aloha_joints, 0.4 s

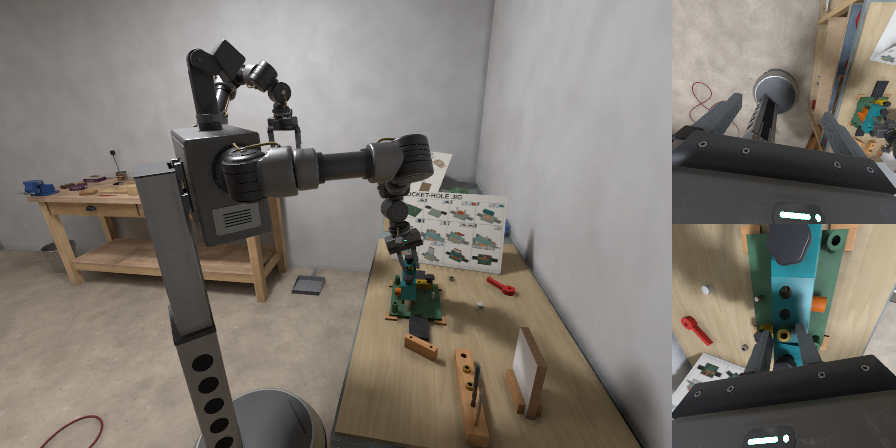R joints 93 24 -122 96 -66 -14 99, 560 -259 132, 20 -18 -96, -86 44 -26, 33. L joints 149 41 -112 133 -73 44 -144, 359 260 488, 1 0 -100, 57 -82 0, 110. Torso joints 888. Base. Camera -112 -998 691, 44 82 -37, 87 -49 -5
[2.601, 0.707, -1.953, 2.327, -1.272, 0.766, -2.521, 1.00, 1.632, 0.422, -2.127, 1.673, -1.149, -0.245, 1.736, 0.30, 0.888, 0.000, 0.000, 0.000]

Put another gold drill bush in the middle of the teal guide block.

[2.602, 0.706, -1.951, 2.329, -1.270, 0.767, -2.517, 1.00, 1.693, 0.489, -2.096, 1.768, -1.201, -0.208, 1.806, 0.30, 0.888, 0.000, 0.000, 0.000]
